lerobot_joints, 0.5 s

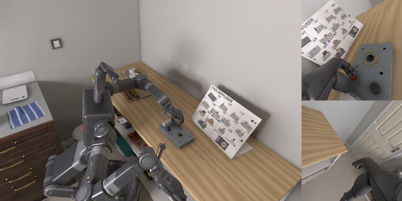R joints 119 111 -72 114 -109 97 -140, 300 -604 182, 0 0 -100, 70 -72 0, 96, tips 15 -12 123, 21 106 124, 4 106 125, -13 107 122, -28 104 102. L joints 99 14 -86 93 57 -73 59, 552 -71 48, 0 0 -100, -91 41 0, 9, tips 14 -34 124, 24 -57 125, 6 -58 125, -10 -43 56, -22 -42 51. Torso joints 164. Base. Camera 90 -1040 1033, 22 78 -59, 96 -28 -1
{"right_j1.pos": 119.0, "right_j2.pos": 111.4, "right_j3.pos": -72.2, "right_j4.pos": 113.9, "right_j5.pos": -109.0, "right_j6.pos": 97.1, "right_j7.pos": -140.4, "right_grip.pos": 100, "right_thumb_x.pos": 15.0, "right_thumb_y.pos": -12.0, "right_thumb_z.pos": 123.1, "right_index_x.pos": 21.1, "right_index_y.pos": 105.7, "right_index_z.pos": 124.2, "right_middle_x.pos": 4.0, "right_middle_y.pos": 106.3, "right_middle_z.pos": 125.3, "right_ring_x.pos": -12.5, "right_ring_y.pos": 106.7, "right_ring_z.pos": 121.6, "right_little_x.pos": -28.1, "right_little_y.pos": 104.4, "right_little_z.pos": 102.2, "left_j1.pos": 99.5, "left_j2.pos": 13.7, "left_j3.pos": -86.1, "left_j4.pos": 93.3, "left_j5.pos": 57.5, "left_j6.pos": -72.9, "left_j7.pos": 59.3, "left_grip.pos": 9, "left_thumb_x.pos": 14.0, "left_thumb_y.pos": -33.6, "left_thumb_z.pos": 124.1, "left_index_x.pos": 23.7, "left_index_y.pos": -56.6, "left_index_z.pos": 125.1, "left_middle_x.pos": 6.1, "left_middle_y.pos": -57.7, "left_middle_z.pos": 125.0, "left_ring_x.pos": -9.9, "left_ring_y.pos": -42.6, "left_ring_z.pos": 55.8, "left_little_x.pos": -21.9, "left_little_y.pos": -41.7, "left_little_z.pos": 51.1, "t1.pos": 163.9, "forward.pos": 0.0, "left.pos": 0.0, "turn_left.pos": 0.0}

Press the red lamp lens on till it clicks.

{"right_j1.pos": 119.0, "right_j2.pos": 111.4, "right_j3.pos": -72.2, "right_j4.pos": 113.9, "right_j5.pos": -109.0, "right_j6.pos": 97.1, "right_j7.pos": -140.4, "right_grip.pos": 100, "right_thumb_x.pos": 14.9, "right_thumb_y.pos": -12.0, "right_thumb_z.pos": 123.1, "right_index_x.pos": 21.1, "right_index_y.pos": 105.6, "right_index_z.pos": 124.3, "right_middle_x.pos": 3.9, "right_middle_y.pos": 106.3, "right_middle_z.pos": 125.3, "right_ring_x.pos": -12.6, "right_ring_y.pos": 106.7, "right_ring_z.pos": 121.6, "right_little_x.pos": -28.2, "right_little_y.pos": 104.3, "right_little_z.pos": 102.2, "left_j1.pos": 100.5, "left_j2.pos": 13.6, "left_j3.pos": -85.1, "left_j4.pos": 93.2, "left_j5.pos": 58.7, "left_j6.pos": -74.0, "left_j7.pos": 58.7, "left_grip.pos": 22, "left_thumb_x.pos": 14.9, "left_thumb_y.pos": -28.7, "left_thumb_z.pos": 124.1, "left_index_x.pos": 23.8, "left_index_y.pos": -64.9, "left_index_z.pos": 125.1, "left_middle_x.pos": 6.1, "left_middle_y.pos": -65.4, "left_middle_z.pos": 124.9, "left_ring_x.pos": -9.9, "left_ring_y.pos": -40.4, "left_ring_z.pos": 62.0, "left_little_x.pos": -21.5, "left_little_y.pos": -39.4, "left_little_z.pos": 55.6, "t1.pos": 163.9, "forward.pos": 0.0, "left.pos": 0.2, "turn_left.pos": 0.0}
